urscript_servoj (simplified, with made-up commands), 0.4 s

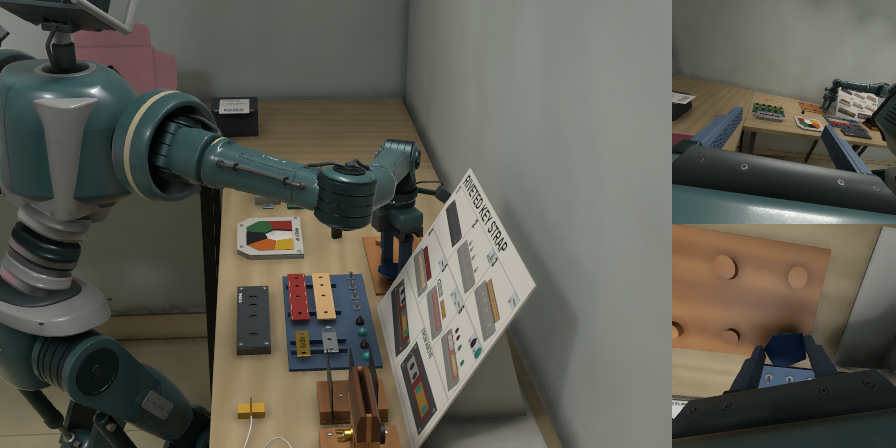R joints 58 84 -67 106 -95 82 50, 379 -443 44, 0 0 -100, -47 -88 0, 54. L joints -20 39 60 117 131 -85 132, 307 377 263, 55 -83 -7, -83 -56 3, 110. Torso joints 320. Base. Camera -1020 -1356 882, 73 55 -41, 60 -80 1
right: servoj([1.0118, 1.4680, -1.1720, 1.8533, -1.6660, 1.4362, 0.8667])
right: rq_move(129)
left: servoj([-0.3574, 0.6856, 1.0555, 2.0441, 2.2900, -1.4818, 2.3084])
left: rq_move(0)
set_torso([0.320])
set_base([0.000, 0.000, 0.0000])

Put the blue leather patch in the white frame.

right: servoj([1.0336, 1.4736, -1.1488, 1.8598, -1.6477, 1.4792, 0.8651])
right: rq_move(138)
